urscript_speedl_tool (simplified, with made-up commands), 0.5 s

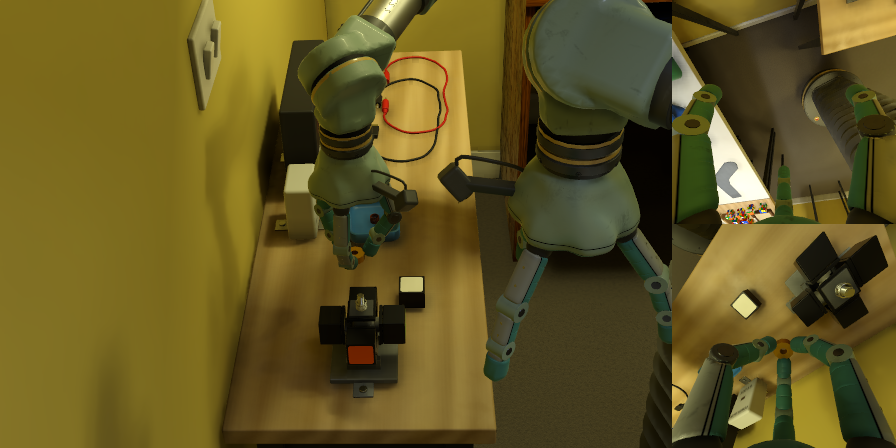R -29 759 950, 0 100 0, -97 0 -26, 20, tips 0 -18 146, 15 8 146, -15 9 146. L 147 556 602, 0 100 0, -21 0 98, 142, tips 0 82 147, 71 -41 147, -71 -41 147. Camera 862, -4 60 80, 100 7 0

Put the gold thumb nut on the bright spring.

right: speedl(in_tool([0.125, 0.025, -0.026, 0.00, 0.00, -0.04]), a=5)
right: rq_move(246)
right: set_thumb([0.000, 0.000, 0.000])
right: set_index([0.000, 0.000, 0.000])
right: set_middle([0.000, 0.000, 0.000])
left: speedl(in_tool([0.000, -0.002, 0.001, 0.00, 0.00, 0.00]), a=5)
left: rq_move(0)
left: set_thumb([0.000, 0.000, 0.000])
left: set_index([0.000, 0.000, 0.000])
left: set_middle([0.000, 0.000, 0.000])
